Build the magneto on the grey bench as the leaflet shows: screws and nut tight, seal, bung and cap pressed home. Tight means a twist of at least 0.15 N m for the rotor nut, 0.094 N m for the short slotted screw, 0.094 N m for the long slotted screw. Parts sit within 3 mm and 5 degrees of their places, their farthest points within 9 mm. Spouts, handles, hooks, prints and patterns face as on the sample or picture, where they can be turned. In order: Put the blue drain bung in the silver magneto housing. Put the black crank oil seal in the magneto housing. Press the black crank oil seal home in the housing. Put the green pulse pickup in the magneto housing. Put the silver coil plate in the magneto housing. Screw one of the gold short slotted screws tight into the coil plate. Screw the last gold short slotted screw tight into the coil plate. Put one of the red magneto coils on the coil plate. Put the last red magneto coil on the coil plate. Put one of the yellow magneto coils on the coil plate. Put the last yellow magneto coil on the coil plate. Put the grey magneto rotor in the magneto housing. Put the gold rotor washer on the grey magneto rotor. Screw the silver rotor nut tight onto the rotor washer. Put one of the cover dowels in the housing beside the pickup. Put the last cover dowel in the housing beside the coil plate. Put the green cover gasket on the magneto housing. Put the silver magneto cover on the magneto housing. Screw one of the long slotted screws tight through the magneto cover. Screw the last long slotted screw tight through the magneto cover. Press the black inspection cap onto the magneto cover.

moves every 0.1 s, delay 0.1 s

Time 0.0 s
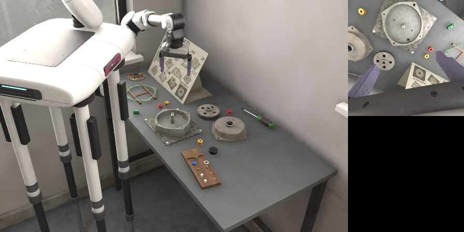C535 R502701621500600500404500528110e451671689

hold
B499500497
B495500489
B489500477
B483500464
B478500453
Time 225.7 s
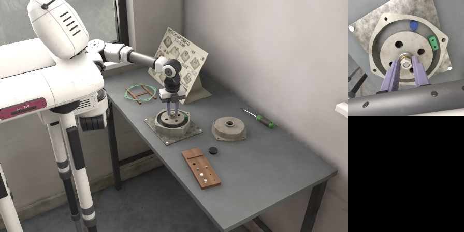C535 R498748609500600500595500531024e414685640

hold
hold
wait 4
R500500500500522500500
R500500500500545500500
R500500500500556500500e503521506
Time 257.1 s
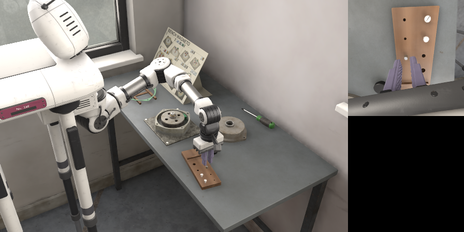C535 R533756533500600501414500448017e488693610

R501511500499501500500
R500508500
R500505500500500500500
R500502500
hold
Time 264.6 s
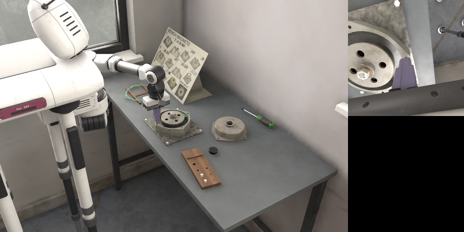C535 R481750598500600501414500449000e403700642

R500508500
R500508500
R500510500
R500513500
R500515500
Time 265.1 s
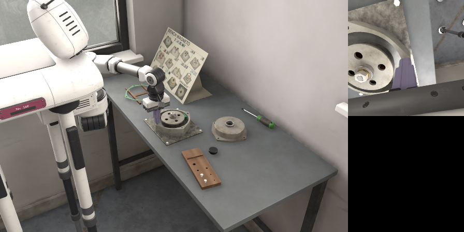C535 R481752598500600501414501448000e403701643

R500515500
hold
hold
R500505500
R500495503
R499483514
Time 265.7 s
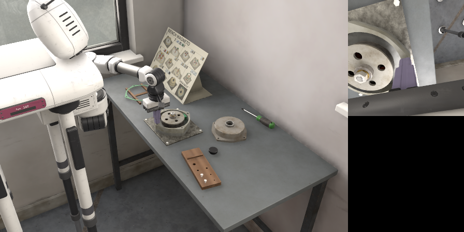C535 R481752598500600501414500449000e403702643

R497473528
R496479544
R496491555500500500527e476500493
R495499560e477501493
R494500561
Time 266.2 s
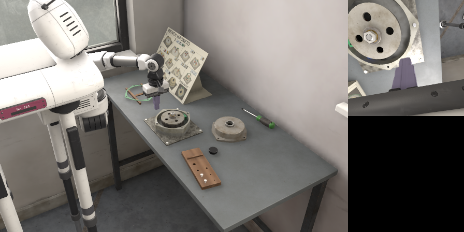C535 R479744618500600500414500448000e395700640

R494500560
R495501560e490491495
R495501561e495487496
R494500561e498492498
R495500560
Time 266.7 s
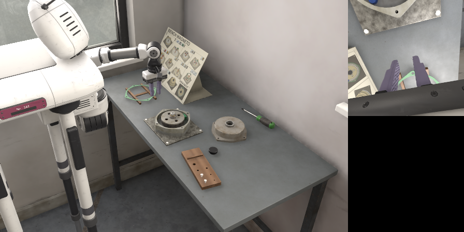C535 R477744649500600499414499448027e389698638

R496500560
R495501560
R495502559502501500500
R496506552
R498512542
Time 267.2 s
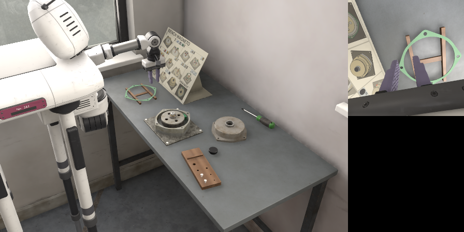C535 R474744679500600500414500449027e394699640

R499520530
R499526520
R499526511
R501521505
R501512501
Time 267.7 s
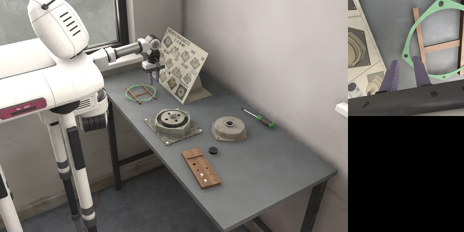C535 R473755691500600500414500449027e398705642

hold
hold
R500500500
R500501500
R500507500
R500513500
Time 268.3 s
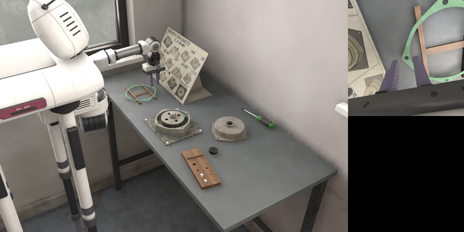C535 R473757691500600501414500449027e398706642

R500515500
R499513500
R500508500
hold
hold
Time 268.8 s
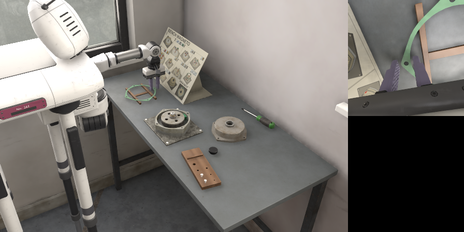C535 R473763691500600501414500449027e398709642

R500500500500500500496
hold
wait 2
R500500499500500500496
hold
R500500500500500500496
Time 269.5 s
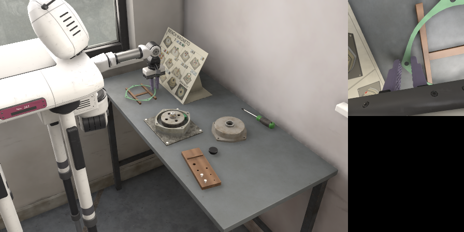C535 R473763691500600501414500449019e398709642

hold
hold
hold
R500492500500500500496
R500482500
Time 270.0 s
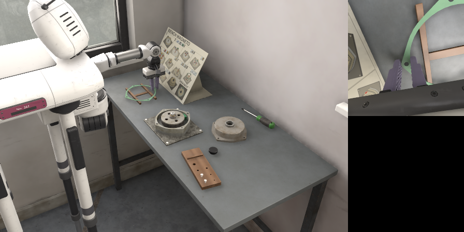C535 R473763691500600500414500449018e398709642

R500467500
R501457498500501500500
R504452489500505500500
R508455477500510500500
R514469462499517500500
